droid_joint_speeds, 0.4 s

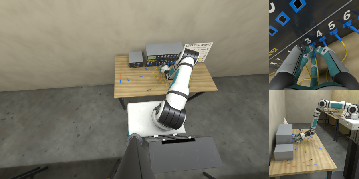R joints 28 77 89 148 56 6, 718 -229 51, 92 0 -38, -38 -3 -92, 28, tips 0 -11 145, 7 4 145, 17 22 141, -17 22 141, -9 3 145. Torso joints 867. Base. Camera 2 180 950, 41 -3 -91, -8 -100 0

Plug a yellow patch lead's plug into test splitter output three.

[0.01, 0.05, -0.03, 0.00, 0.09, 0.00, 0.84, 0.000, 0.000, 0.000, 0.000, 0.000, 0.000, 0.000, 0.000, 0.000, 0.000, 0.000, 0.000, 0.000, 0.000, 0.000, 0.000, 0.000, 0.000, 0.000]
